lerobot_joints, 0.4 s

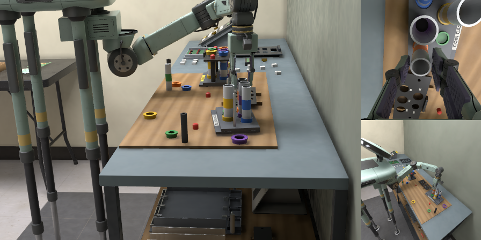R joints -8 115 82 87 64 99 5, 623 -338 130, -1 0 -100, -100 -4 1, 36. Torso joints 572. Base. Camera 385 -1836 502, 2 95 -31, 100 -4 -5
{"j1.pos": -8.0, "j2.pos": 114.9, "j3.pos": 81.7, "j4.pos": 87.3, "j5.pos": 64.4, "j6.pos": 98.6, "j7.pos": 4.7, "grip.pos": 30, "t1.pos": 572.2, "forward.pos": 0.0, "left.pos": 0.0, "turn_left.pos": 0.0}

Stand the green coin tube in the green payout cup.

{"j1.pos": -6.8, "j2.pos": 117.5, "j3.pos": 79.8, "j4.pos": 82.9, "j5.pos": 62.4, "j6.pos": 102.3, "j7.pos": 6.3, "grip.pos": 30, "t1.pos": 572.2, "forward.pos": -0.1, "left.pos": 0.0, "turn_left.pos": 0.0}
